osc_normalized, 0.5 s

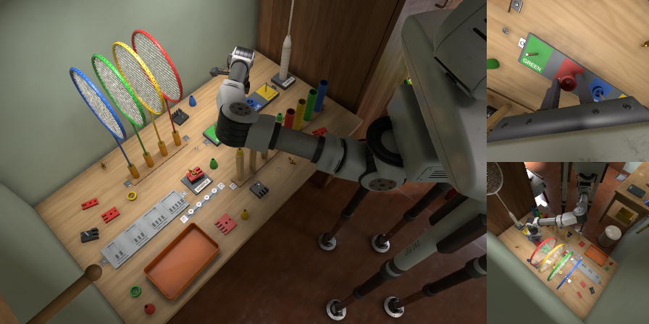R 610 -427 100, 18 0 -98, 1 -100 0, 30. Base. Camera 574 429 1092, 0 -52 -85, -100 0 0

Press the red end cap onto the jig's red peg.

[-0.006, -0.004, -0.159, 0.000, 0.000, 0.000, 0.63, 0.000, 0.000, 0.000]
